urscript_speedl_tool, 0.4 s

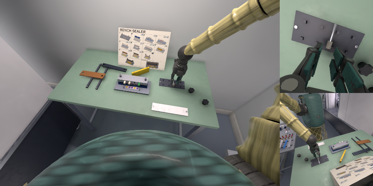R 258 621 566, -1 100 0, 99 1 -17, 28. Base. Head -3 54. Camera 695, 0 81 59, 100 0 0

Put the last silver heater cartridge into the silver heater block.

speedl(in_tool([0.001, 0.005, 0.025, -0.01, -0.01, 0.00]), a=5)
rq_move(191)
set_base([0.000, 0.000, 0.000])
set_head([0.00, 0.00])
